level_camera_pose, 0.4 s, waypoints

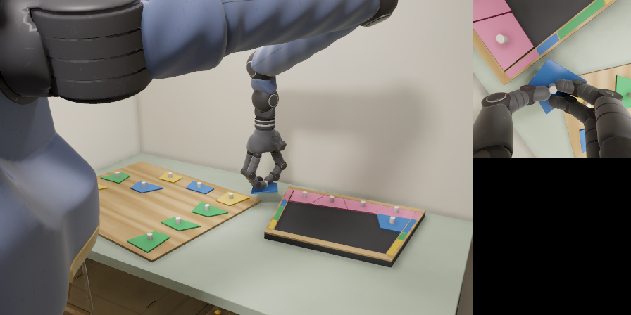R 81 544 1304, 0 100 -1, -83 0 -55, 1, tips 0 -14 158, 15 14 161, -15 5 158. Base. Camera 600, 0 33 94, 100 0 0
R520636576500600499417500445001t500500500i500500500m500500500 B500500500

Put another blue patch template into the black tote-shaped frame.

R548636559502600498458499409000t500505497i500493496
